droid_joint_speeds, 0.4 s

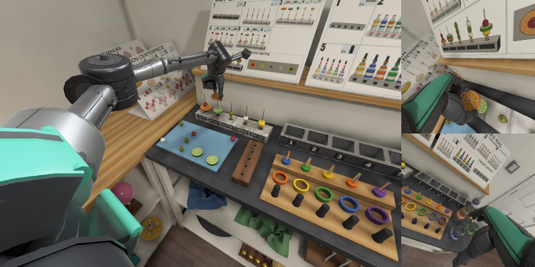R joints 71 56 -41 132 61 -103 58, 441 -176 282, 0 0 -100, 100 0 0, 96, tips 15 -12 123, 21 106 124, 4 106 125, -13 107 122, -28 104 102. L joints 99 51 -99 63 59 -69 80, 662 464 145, 6 -4 -100, -53 -85 0, 29, tips 15 -16 125, 15 -77 126, 7 -43 68, -10 -41 61, -21 -40 55. Torso joints 236. Base. Head 41 35. Camera 125 58 515, 53 53 -66, 65 -76 -9

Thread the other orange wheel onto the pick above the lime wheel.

[0.00, 0.00, 0.00, 0.00, 0.00, 0.00, 0.00, 0.00, 0.000, 0.000, 0.000, 0.000, 0.000, 0.000, 0.000, 0.000, 0.000, 0.000, 0.000, 0.000, 0.000, 0.000, 0.000, -0.13, -0.03, 0.00, -0.05, -0.05, 0.11, 0.06, 0.85, 0.000, 0.000, 0.000, 0.000, 0.000, 0.000, 0.000, 0.000, 0.000, 0.000, 0.000, 0.000, 0.000, 0.000, 0.000, 0.000, 0.000, 0.000, 0.000, 0.00, 0.00]
